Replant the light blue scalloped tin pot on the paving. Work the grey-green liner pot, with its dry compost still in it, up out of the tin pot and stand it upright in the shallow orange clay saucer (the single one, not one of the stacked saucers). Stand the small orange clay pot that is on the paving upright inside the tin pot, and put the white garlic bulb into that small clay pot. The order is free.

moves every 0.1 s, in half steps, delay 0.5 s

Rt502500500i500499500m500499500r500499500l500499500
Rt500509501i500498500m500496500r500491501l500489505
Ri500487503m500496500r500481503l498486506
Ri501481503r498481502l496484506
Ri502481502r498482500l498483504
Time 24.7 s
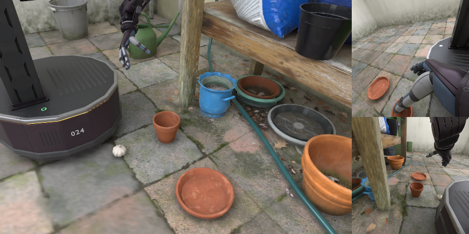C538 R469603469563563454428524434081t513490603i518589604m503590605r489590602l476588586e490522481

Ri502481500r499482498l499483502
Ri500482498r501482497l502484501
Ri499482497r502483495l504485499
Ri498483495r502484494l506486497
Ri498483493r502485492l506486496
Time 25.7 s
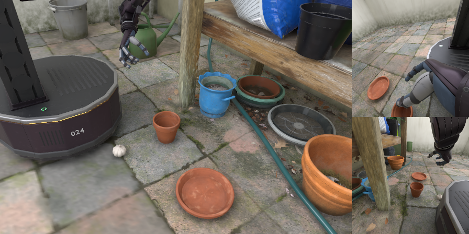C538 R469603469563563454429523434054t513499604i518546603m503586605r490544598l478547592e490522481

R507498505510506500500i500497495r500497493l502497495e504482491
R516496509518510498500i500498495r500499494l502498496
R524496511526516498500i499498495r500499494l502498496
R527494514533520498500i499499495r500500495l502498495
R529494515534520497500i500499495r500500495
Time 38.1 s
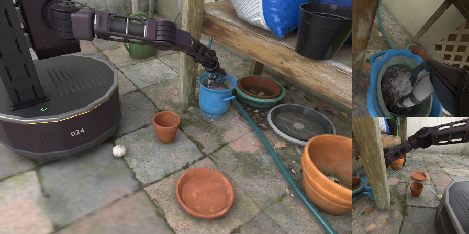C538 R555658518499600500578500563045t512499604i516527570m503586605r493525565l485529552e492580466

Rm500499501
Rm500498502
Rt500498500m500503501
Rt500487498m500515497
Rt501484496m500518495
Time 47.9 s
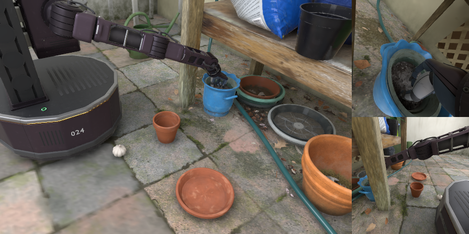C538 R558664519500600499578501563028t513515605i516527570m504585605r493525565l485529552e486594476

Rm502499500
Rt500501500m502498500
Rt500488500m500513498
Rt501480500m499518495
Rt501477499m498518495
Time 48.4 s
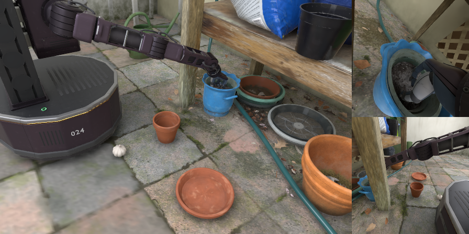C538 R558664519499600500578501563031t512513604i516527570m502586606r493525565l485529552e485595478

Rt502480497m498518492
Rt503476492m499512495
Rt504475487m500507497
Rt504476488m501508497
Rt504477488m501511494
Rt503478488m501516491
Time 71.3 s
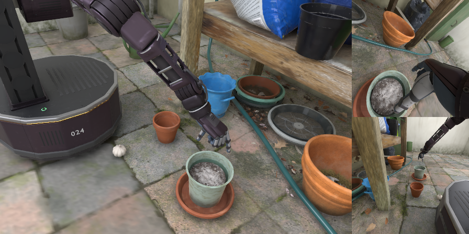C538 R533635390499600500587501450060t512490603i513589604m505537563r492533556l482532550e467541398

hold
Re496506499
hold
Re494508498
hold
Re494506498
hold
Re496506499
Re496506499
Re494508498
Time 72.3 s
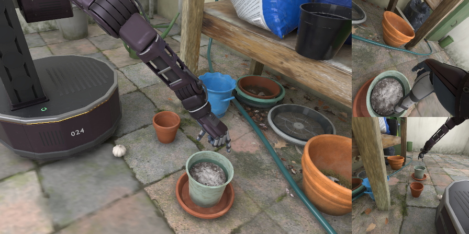C538 R533635390499600501587501450060t512490603i513589604m505537563r492533556l482532550e467542397

Re494508498
Re491512496
hold
hold
Re491508496
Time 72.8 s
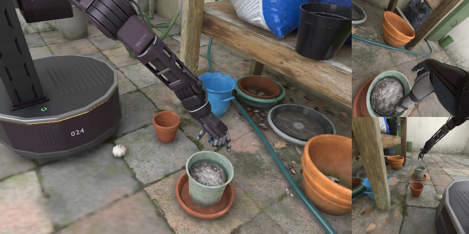C538 R533635390499600500587501450060t512490603i513589604m505537563r492533556l482532550e466543396

hold
Re487514494
hold
Re487518494
Re483520493
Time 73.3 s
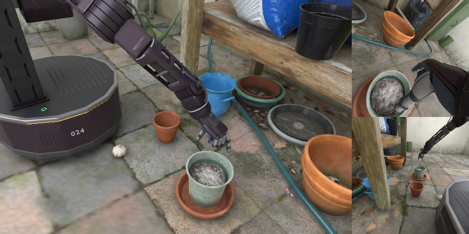C538 R533635390499600500587501450060t512490603i513589604m505537563r492533556l482532550e464545395

Re481528492
R502498501e476532493
Re475540495
Re469546496
R489502509504496498500e470532491
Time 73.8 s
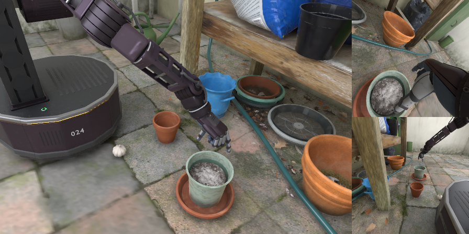C538 R533635390499600500587501451060t512490603i513589604m505537563r492533556l482532550e462547394

R471510521510490500500e473508486
R454516536517484500500
R441522547523478499500
R432524553526474498500
R427526557527472499500
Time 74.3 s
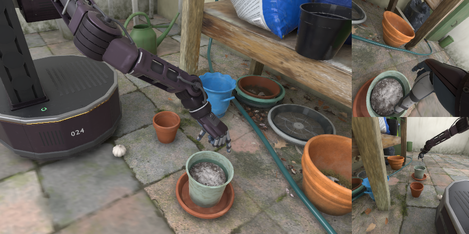C538 R533635390499600500587501450060t512490603i513589604m505537563r492533556l482532550e456556392

R427528557527472499500
R427528557528472498500
R426528559528472498500
R426528559527472499500
R428530560527472499500
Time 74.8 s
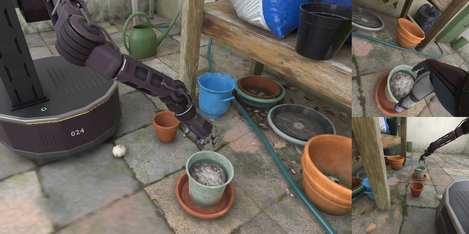C538 R522640399499599515593506465060t512490603i513589604m505537563r492533556l482532550e447556387

R429530558527472499500
R429528558527470499500
R426528559529470500500
R426528559529470500500
R429530558527472499500
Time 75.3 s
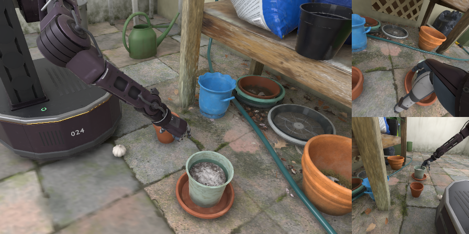C538 R503647415494593537599510491060t512490603i513589604m505537563r492533556l482532550e441555385

R432536557527472499500
R433544556524474500500
R443554548522478500500
R456564536517482500500
R474566524510488500500
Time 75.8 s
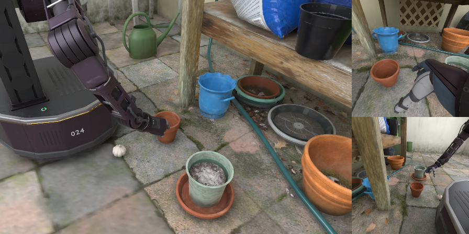C538 R485654430483581556598508518060t512490603i513589604m505537563r492533556l482532550e444558387

R485562514506494499500
R493552507
R496542502500498500500
R499526502
hold
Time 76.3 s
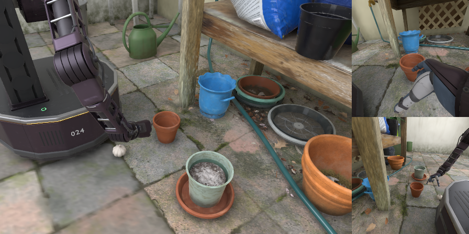C538 R469666443471569567592501539060t512490603i513589603m505537563r492533556l482532550e441575394

R500502500
hold
hold
hold
hold
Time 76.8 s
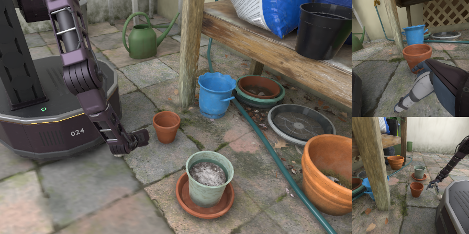C538 R467678445469567568591499542060t512490603i513589603m505537563r492533556l482532550e439588405

hold
hold
hold
hold
R500500500
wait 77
R498498496t500501500i500498501
R488498482497508501500t500504501i500494502
R475498466496514499500t500506501
R462496452494520498500t500508502i500491502m500500499r500501499l500500499
R455494445494524498500t500503500i500498500m500499500r500501500l500501500
R450496439492528497500m500499500
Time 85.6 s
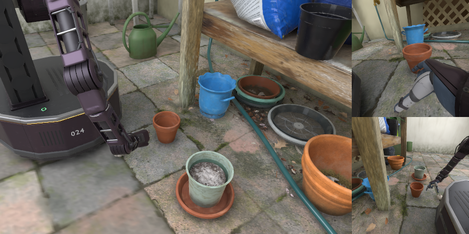C538 R467678445469567568591500542060t512490603i513589604m505537563r492533556l482532550e439589405

R451502445492528497500m500500501
R454518464494524498500t500499500
R464536492496518499500i500501500m500501500l500499500
R475548519
R488548535498504499500
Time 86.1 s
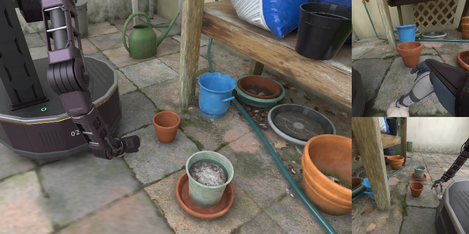C538 R459678434480570569596500528049t513497605i513580606m505536562r492534556l482533550e432585399

R494542537
R497534532
R497526525
R498520521
hold
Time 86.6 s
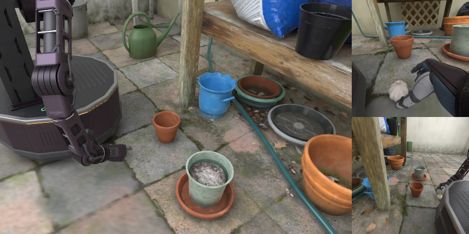C538 R450685431492573568599500512051t513496604i513583605m505537563r492534556l482533550e420589401

hold
R500500500m500499500
hold
hold
Rt500505500i500495500
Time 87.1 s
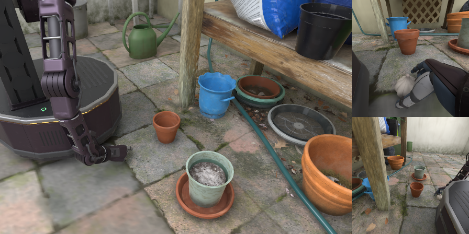C538 R449692438492573568599500512051t513496605i513583605m505537562r492534556l482532550e420598411

hold
Ri500495500
Rt500504500i500495500
Rt500499500i500495500
Rt500499500i500495500
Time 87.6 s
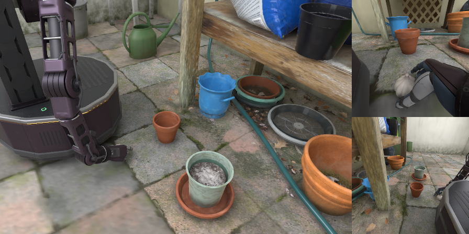C538 R449693438492573568599500512051t513496605i513583605m505536562r492534556l482532550e420598412

Rt500499500i500495500
Ri500495500
Ri500495500
Ri500495500
Ri500495500
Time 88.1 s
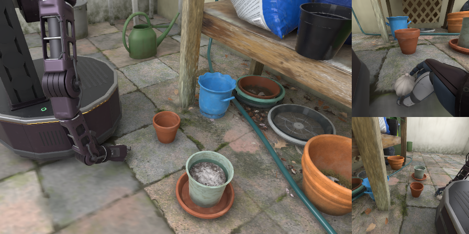C538 R449693438492573568599500512042t513500605i513574605m505536562r492534556l482532550e420598412

Ri500495500
Ri500499500
Rt500507500i500495499m500500499r500500499
Rt500514500i501490498m500500498r500500497l501500498
Rt501517500i502486497m500500497
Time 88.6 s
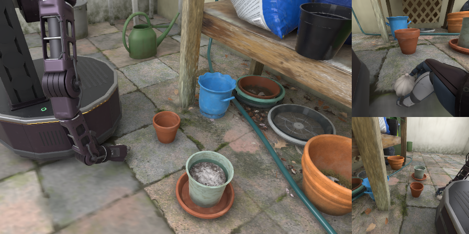C538 R449693438492573568599500512039t513500605i513566605m505536562r492534556l482532550e420598412

Rm500500497l501501498
Rt501517500i502484497m500500497r500500498l501501498
Ri501484497m500500497r500500498
Rr500500498l500500498
Rm500500497r500500498l500500498
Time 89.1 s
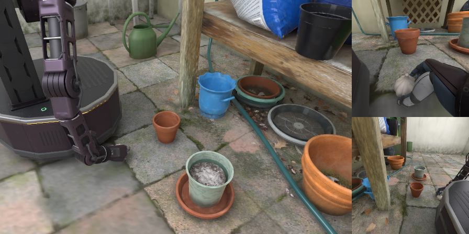C538 R449693438492573568599500512036t513502604i513564605m505536561r492534554l482532549e420598412

R500496500
R501482498m500500498r500500498l500500498
R501462498
R503440499497500501500m500501498r500501498l500501498
R507424505496498499500
R518408512492498497500
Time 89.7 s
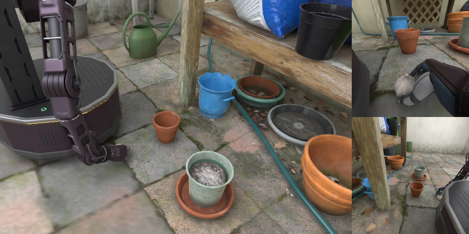C538 R449693438492573568599500512035t513502605i513564605m505536556r492534551l482533546e420598412

R530402520488496497500
R546406532480494494500m500501500r500501499l500501500
R559416541474492492500
R567436543470490491500
R572454544467490492500
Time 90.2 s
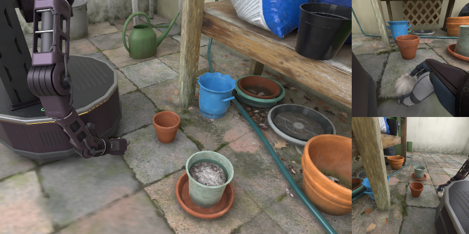C538 R450682437492575566599500512035t513502605i513564605m505537553r492535548l482534543e418587399

R573468545465490491500e476554539
R573476545465490491500e500560546
R574480544465492491500e521560548
R574480544465492491500
R570480543465492491500
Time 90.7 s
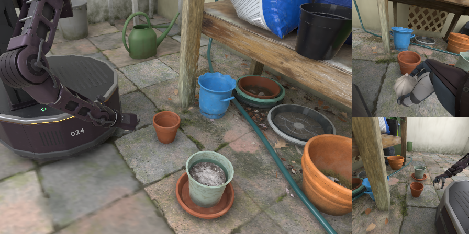C538 R462661445493586550598498518036t513502605i513564605m505538553r492536547l482535543e410574390

R567482541467492492500
R559490538470492494500
R553498532473492494500
R542512527477494494500
R534524521483496496500
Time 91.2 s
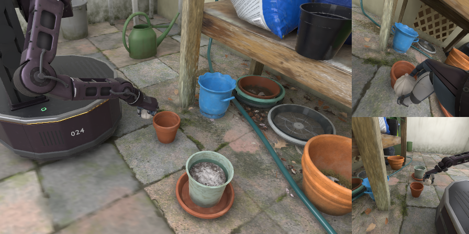C538 R481655455497598521596497527036t513502605i513564605m505538553r492536547l482535543e410588401

R520530514491498499500
R508528506496498499500
R501518503
hold
hold
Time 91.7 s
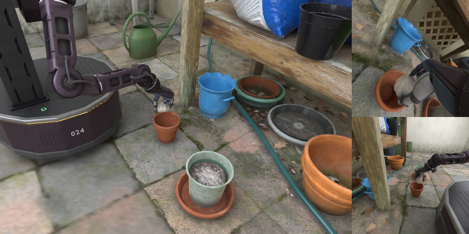C538 R496654462502600496594499534036t513502605i513564605m505538553r492536547l482535543e423598412

hold
R497526493
R495554489
R494570491
R497570498
